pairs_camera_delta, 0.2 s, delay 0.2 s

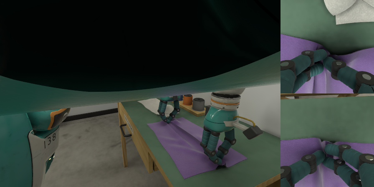R 208 171 358, 3 96 27, -94 13 -32, 0, tips 0 -12 144, 12 5 143, -12 -1 146. L 128 111 578, 3 96 29, 94 -13 32, 0, tips 0 2 143, 12 -9 146, -12 -13 144. Base. Camera 1160, -5 -96 -28

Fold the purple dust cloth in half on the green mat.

R: position x=+3 y=-18 z=-3 thumb thumb_x=+0 thumb_y=+11 thumb_z=-5 index index_x=+0 index_y=-2 index_z=-1 middle middle_x=+0 middle_y=-11 middle_z=-6 | L: position x=+3 y=-18 z=-4 rotation rx=+0.0 ry=+0.0 rz=+0.1 grip=+1 thumb thumb_x=+0 thumb_y=-11 thumb_z=-6 index index_x=+0 index_y=+11 index_z=-6 middle middle_x=+0 middle_y=+5 middle_z=-1 | base forward=+0 left=+0 turn_left=+0.0
